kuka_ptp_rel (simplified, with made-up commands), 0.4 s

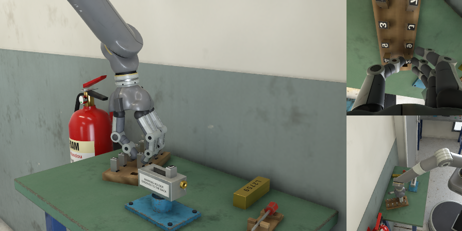R joints -65 49 -24 92 3 50 67, 484 422 64, 9 -8 -99, 73 -67 12, 14, tips 0 -10 174, 30 34 178, 0 27 179, -30 34 178. Torso joints 863. Camera 244 -449 377, 35 91 -23, 93 -37 0

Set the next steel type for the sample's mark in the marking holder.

PTP_REL {A1 2.18, A2 -9.84, A3 0.96, A4 7.75, A5 -5.10, A6 -0.43, A7 -11.71}
GRIP(0.1)
